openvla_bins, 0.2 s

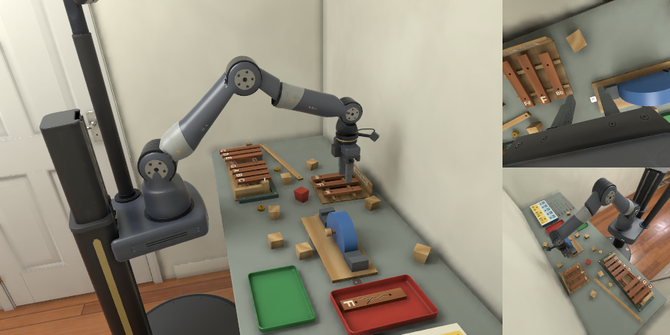R 312 25 1193, 8 89 45, 15 44 -89, 45. Base. Camera 737, -9 -89 -45

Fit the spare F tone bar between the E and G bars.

129 110 162 127 130 129 104 128 128 128
